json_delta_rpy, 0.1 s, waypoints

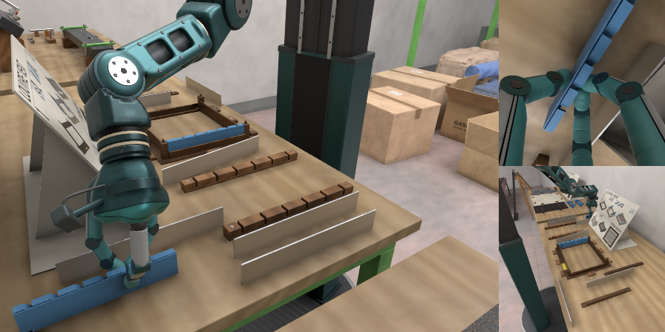R 611 173 33, 15 -4 -99, -26 -97 0, 5, tips 0 -20 152, 5 3 151, -6 3 147. Base. Camera 794 558 399, -66 -59 -47, -67 74 1

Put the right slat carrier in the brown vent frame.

{"arm": {"position": {"x": -0.6, "y": -0.6, "z": 42.3}, "rotation": {"roll": 0.4, "pitch": 0.2, "yaw": 0.5}, "grip": 0.13, "thumb": {"thumb_x": 0.0, "thumb_y": 27.9, "thumb_z": -16.8}, "index": {"index_x": -29.0, "index_y": -16.9, "index_z": -27.4}, "middle": {"middle_x": 21.0, "middle_y": -12.0, "middle_z": -18.0}}}
